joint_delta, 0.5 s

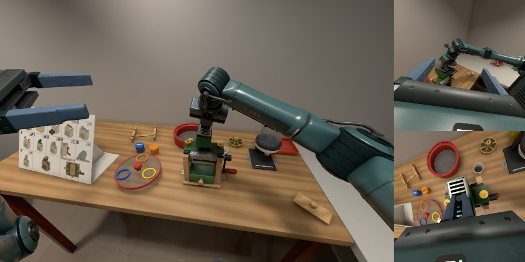R joints 86 6 -71 78 -124 89 70, 583 42 1153, 50 11 -86, -4 -99 -14, 13. L joints 31 37 37 137 -74 87 -5, 328 232 1353, 55 -83 -7, -83 -54 -12, 110. Torso joints 490. Base. Camera 117 12 1438, 82 11 -56, 14 -99 0

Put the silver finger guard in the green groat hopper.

R514473446503452524506488 B500500500
